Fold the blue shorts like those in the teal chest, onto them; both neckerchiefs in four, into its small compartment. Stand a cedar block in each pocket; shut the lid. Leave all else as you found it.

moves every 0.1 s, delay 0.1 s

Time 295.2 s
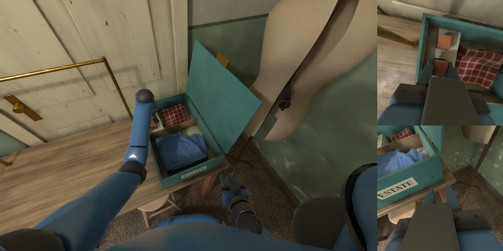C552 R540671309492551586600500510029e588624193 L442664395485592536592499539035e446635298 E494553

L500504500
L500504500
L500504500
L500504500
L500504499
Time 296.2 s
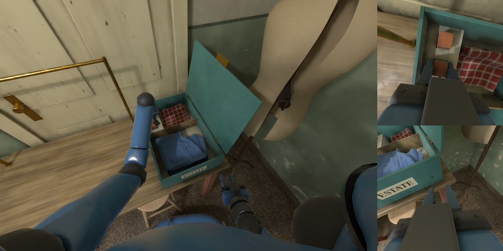C552 R540671309492551586600500510029e588624193 L442669395485592536592499539035e446636297 E494553

L500502500
hold
hold
L500499500500500500510
L500499500500500500508
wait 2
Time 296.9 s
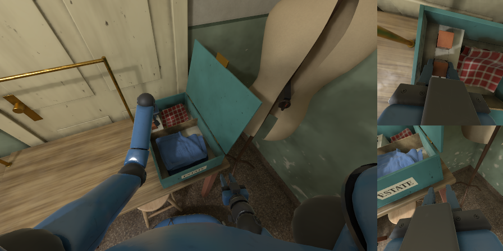C552 R540671309492551586600500510029e588624193 L442669395485592536592499539041e446636296 E494553

hold
hold
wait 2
L500496499
L501492498
L501487497
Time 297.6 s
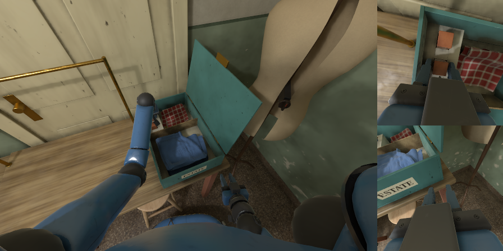C552 R540671309492551586600500510029e588624193 L442668394485592536592499539043e446636297 E494553

L502483496500500501500
L502482495
L503482495501500501500
L504482494502500501500
L504484493502500501500
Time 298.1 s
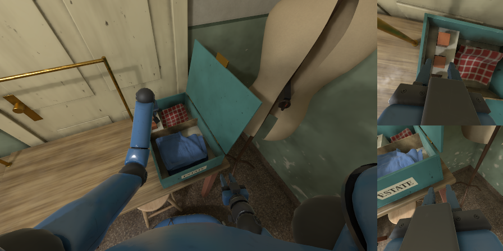C552 R540671309492551586600500510029e588624193 L444658392484591538592500539043e447636296 E494553

L503487495502500501500
L503491496
L502495498
hold
hold
